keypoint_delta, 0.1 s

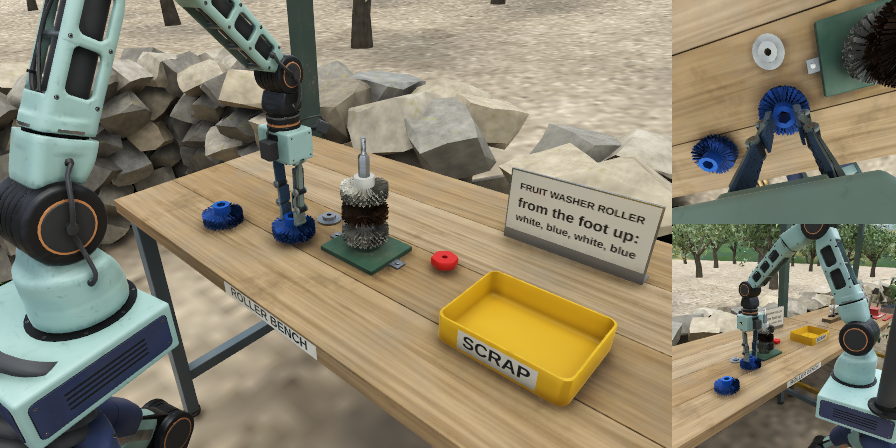R -113 463 909, 0 100 0, 69 0 -72, 32. Base. Camera 523, -2 48 88, 100 5 0

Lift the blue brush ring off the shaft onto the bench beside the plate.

R501506499507500493492500509 B500500500
